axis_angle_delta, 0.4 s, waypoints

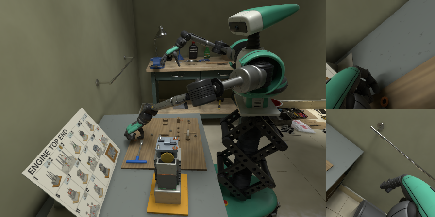R 508 -245 321, 0 1 -100, 98 17 1, 96, tips 15 -13 123, 23 104 125, 6 106 125, -10 40 66, -22 39 59. L 630 258 17, -2 0 -100, -98 -19 2, 15, tips 18 -26 107, 17 -68 108, 6 -44 74, -10 -40 66, -21 -39 60. Base. Camera 265 1081 646, 21 -87 -44, -98 -21 -4

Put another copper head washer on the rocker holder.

right position: 0.0 0.0 0.0; thumb: 0.0 0.0 0.0; index: 0.0 0.1 0.0; ring: 0.0 0.0 0.0; little: 0.1 0.0 -0.1
left position: 0.0 0.0 -1.2; rotation: -0.08 -0.99 -0.07 0.3; gripper: 1.5; thumb: 0.0 0.0 0.0; index: 0.0 0.0 0.0; middle: 0.0 0.0 0.0; ring: 0.0 0.0 0.0; little: 0.0 0.0 0.0
base: 0.0 0.0 0.0
